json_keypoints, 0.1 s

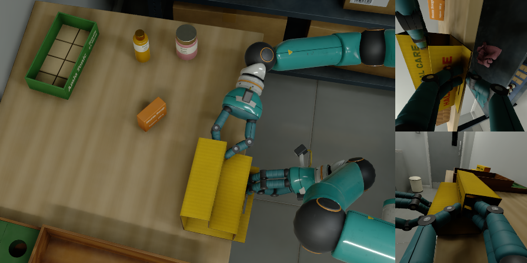R 588 -22 892, 18 97 -18, 97 -15 19, 0, tips 0 -6 144, 12 9 146, -12 5 146. L 518 24 827, 92 15 -36, -36 -6 -93, 0, tips 0 12 144, 12 -3 145, -12 -3 145. Base. Camera 551 533 2180, 7 -42 -91, -98 -17 0
{"right": {"points": [565.9, -138.3, 913.3, 577.9, -20.8, 889.9, 597.3, -23.7, 893.7], "thumb": [0.0, -6.3, 143.7], "index": [11.5, 8.9, 146.5], "middle": [-11.5, 5.3, 145.6]}, "left": {"points": [407.2, 6.7, 870.5, 514.1, 23.7, 817.9, 521.3, 24.8, 836.5], "thumb": [0.0, 11.9, 143.8], "index": [11.5, -3.1, 144.9], "middle": [-11.5, -3.2, 144.8]}, "base": [0.0, 0.0, 0.000]}

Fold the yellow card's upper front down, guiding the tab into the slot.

{"right": {"points": [568.1, -138.0, 903.8, 579.7, -20.4, 880.5, 599.4, -23.2, 885.1], "thumb": [0.0, 20.9, 126.5], "index": [11.5, -21.1, 128.5], "middle": [-11.5, -17.6, 132.7]}, "left": {"points": [417.2, 6.6, 869.5, 523.1, 23.6, 814.8, 530.6, 24.8, 833.3], "thumb": [0.0, -19.9, 120.9], "index": [11.5, 16.5, 134.4], "middle": [-11.5, 14.3, 136.4]}, "base": [0.2, 0.0, 0.000]}
